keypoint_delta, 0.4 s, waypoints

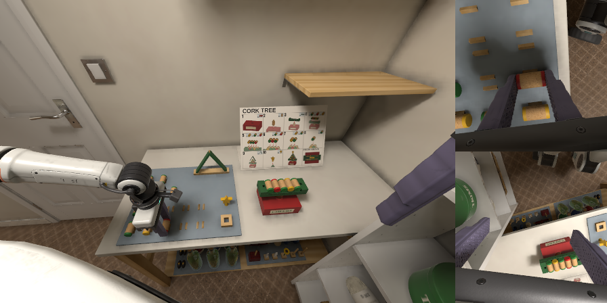R 271 185 71, 0 100 0, -94 0 35, 128. L -218 541 231, 0 100 1, 8 1 -100, 43. Base. Head 20 41. Camera 569, 0 65 76, 100 0 0

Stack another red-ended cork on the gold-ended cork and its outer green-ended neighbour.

R500500500 L502484502500500510503501486 B500500500
